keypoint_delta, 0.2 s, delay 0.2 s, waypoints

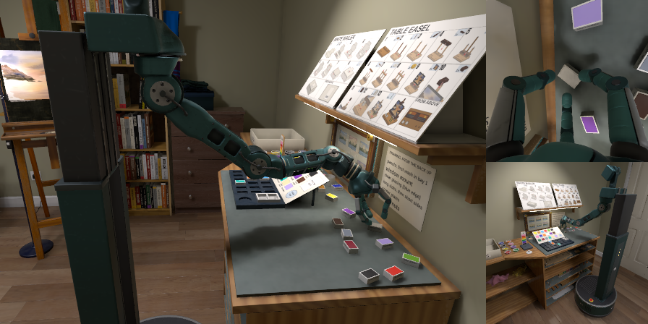R 449 485 898, 40 90 -19, -82 44 37, 42, tips 0 -29 153, 26 15 153, -26 15 153. Base. Camera 1361, 1 32 95, 100 -3 0

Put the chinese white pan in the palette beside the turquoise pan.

R509513496497502501505498498t500500500i500500500m500500500 B501500500
